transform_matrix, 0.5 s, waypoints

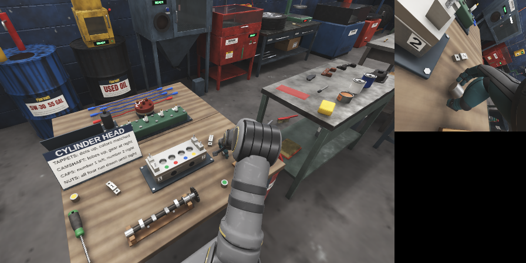R 466 -340 21, -8 -16 -98, 94 -35 -2, 44, tips 13 11 104, 20 68 105, 6 68 105. Base. Camera 10 112 696, 64 -41 -65, -54 -84 0
matrix: 0.337 0.938 -0.075 0.466 0.925 -0.345 -0.157 -0.340 -0.173 -0.017 -0.985 0.021; gripper: 0.044; thumb: 0.013 0.011 0.104; index: 0.020 0.068 0.105; middle: 0.006 0.068 0.105
base: 0.000 0.000 0.000

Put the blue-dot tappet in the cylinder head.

matrix: 0.303 0.941 0.153 0.465 0.838 -0.339 0.427 -0.349 0.454 -0.001 -0.891 0.029; index: 0.020 0.067 0.105; middle: 0.006 0.067 0.105
